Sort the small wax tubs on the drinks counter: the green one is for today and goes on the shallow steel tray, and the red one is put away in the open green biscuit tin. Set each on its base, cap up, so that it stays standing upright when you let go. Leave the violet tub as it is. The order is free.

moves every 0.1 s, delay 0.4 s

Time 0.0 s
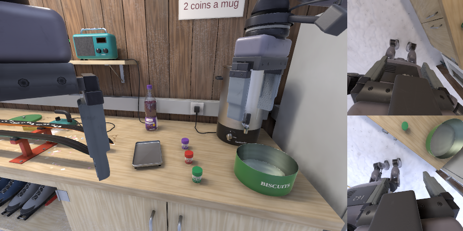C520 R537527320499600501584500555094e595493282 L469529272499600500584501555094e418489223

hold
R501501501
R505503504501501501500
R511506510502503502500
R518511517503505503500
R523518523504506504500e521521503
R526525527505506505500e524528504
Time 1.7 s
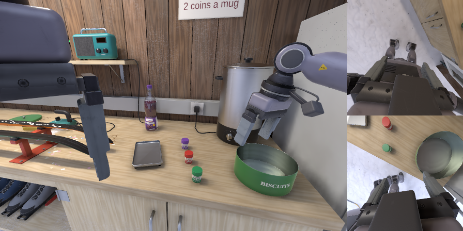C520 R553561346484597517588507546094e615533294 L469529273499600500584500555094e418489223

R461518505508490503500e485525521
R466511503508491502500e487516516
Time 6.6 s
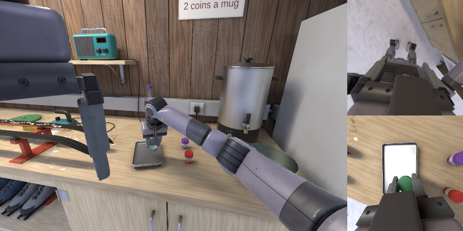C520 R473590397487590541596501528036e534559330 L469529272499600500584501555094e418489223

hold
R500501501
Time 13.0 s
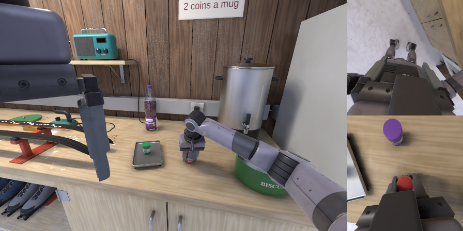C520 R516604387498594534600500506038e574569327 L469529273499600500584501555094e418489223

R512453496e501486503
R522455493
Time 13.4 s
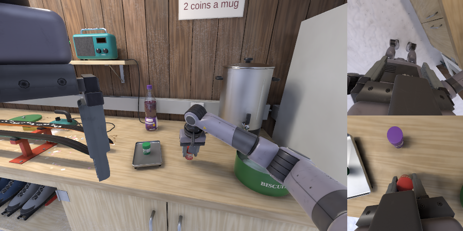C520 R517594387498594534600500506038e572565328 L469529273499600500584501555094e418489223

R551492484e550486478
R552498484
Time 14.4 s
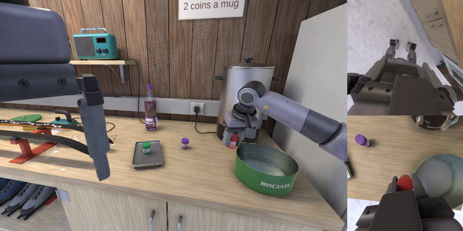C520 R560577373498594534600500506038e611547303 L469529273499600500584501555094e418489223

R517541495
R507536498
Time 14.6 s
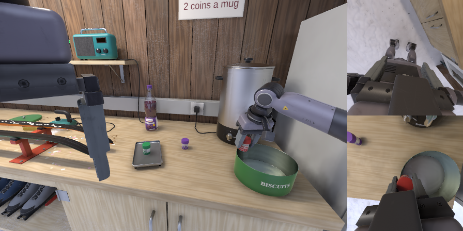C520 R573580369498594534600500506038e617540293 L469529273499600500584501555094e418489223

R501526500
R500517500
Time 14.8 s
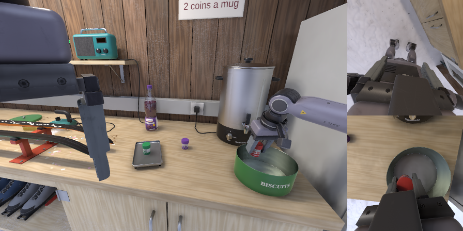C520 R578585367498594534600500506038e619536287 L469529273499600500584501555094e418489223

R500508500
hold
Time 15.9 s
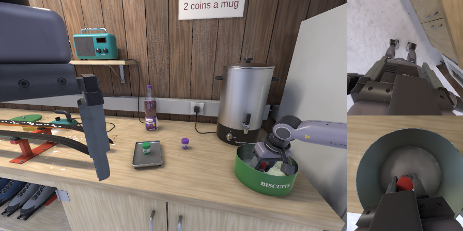C520 R581601366498594534600500506038e619536287 L469529272499600500584501555094e418489223

R500500500
hold
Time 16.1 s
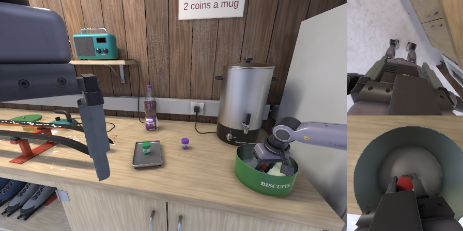C520 R581602366498594534600500506038e619536287 L469529273499600500584501555094e418489223

hold
hold
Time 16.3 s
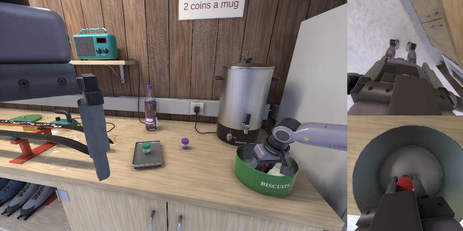C520 R582603366498594535600500506038e619536287 L469529273499600500584500555094e418489223

hold
hold
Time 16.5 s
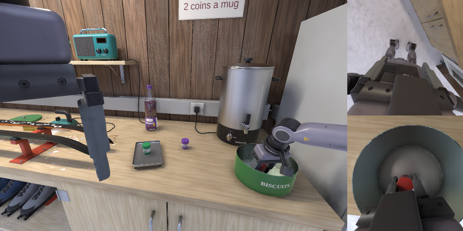C520 R581602366498594534600500506038e619536287 L469529272499600500584501555094e418489223

R500500500500500500532
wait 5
R500498500
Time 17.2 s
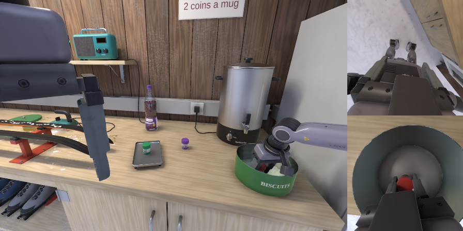C520 R581602366498594534600500506038e619536287 L469529273499600500584501555094e418489223

R500489500
R499477499
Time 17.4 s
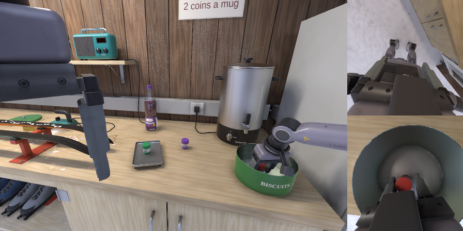C520 R581602366498594534600500506070e619536287 L469529273499600500584501555094e418489223

R499465498
R499457495
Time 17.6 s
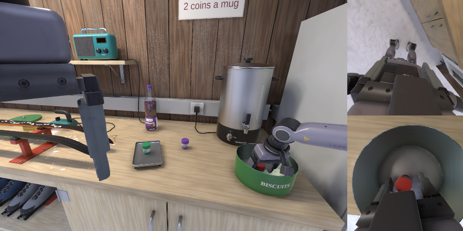C520 R581602366498594534600500506070e619536287 L469529273499600500584501555094e418489223

R498452490
R496450484
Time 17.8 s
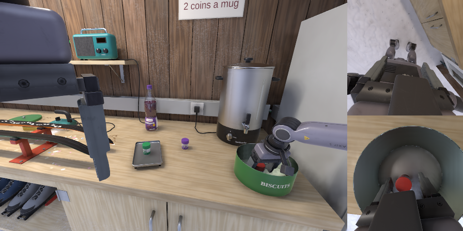C520 R581600366498594534600500506070e619535286 L469529272499600500584501555094e418489223

R495454480
R495461479
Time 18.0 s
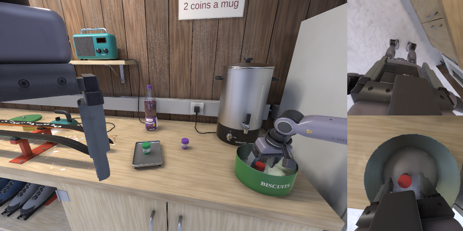C520 R581592365498594534600500506070e619534285 L469529273499600500584501555094e418489223

R495472482e502500494
R496481486
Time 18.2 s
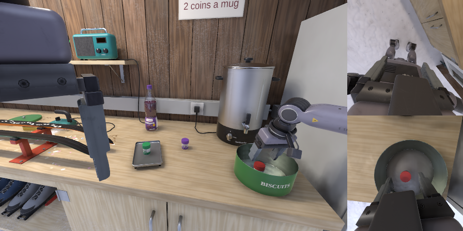C520 R580581363498594534600500506070e620533283 L469529273499600500584501555094e418489223

R497491493
R499497498
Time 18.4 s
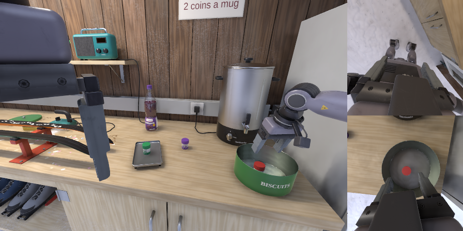C520 R579572359498594534600500506070e620532281 L469529273499600500584501555094e418489223

R500500500
hold
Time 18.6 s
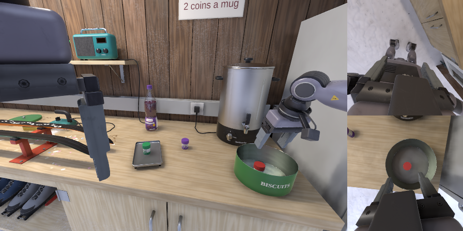C520 R578566355498594534600500506070e621532280 L469529273499600500584501555094e418489223

hold
hold
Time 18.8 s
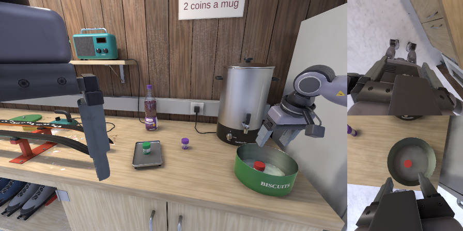C520 R578565354498594534600500506070e621532280 L469529273499600500584501555094e418489223

hold
hold
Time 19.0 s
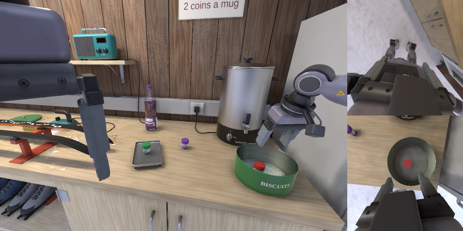C520 R578565354498594534600500506070e621532280 L469529273499600500584501555094e418489223

hold
hold
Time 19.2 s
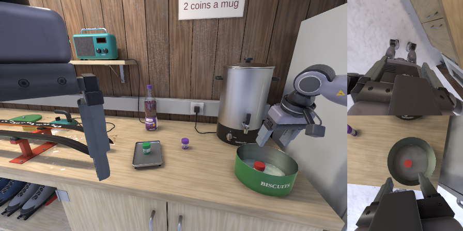C520 R578565354498594534600500506070e621532280 L469529273499600500584501555094e418489223

hold
hold
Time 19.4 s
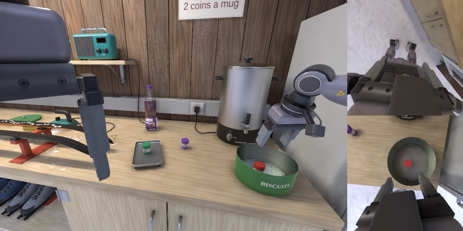C520 R578565354498594534600500506070e621532280 L469529272499600500584501555094e418489223

hold
hold
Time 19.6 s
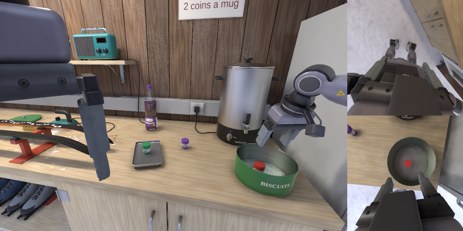C520 R578565354498594534600500506070e621532280 L469529272499600500584501555094e418489223

done
